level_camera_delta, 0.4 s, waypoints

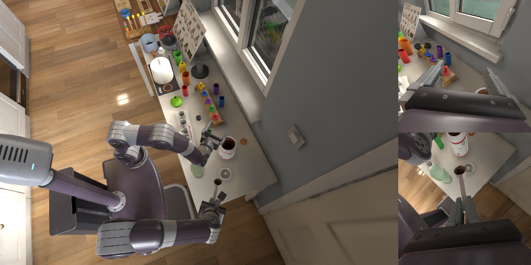R 15 937 116, 9 87 48, 95 7 -30, 11. L 54 1015 506, 45 24 86, 88 4 -48, 94. Base. Camera 1228, -4 90 43, 100 5 0

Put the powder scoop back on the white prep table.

R420532583492486494489 L400505619451503517500 B500500500
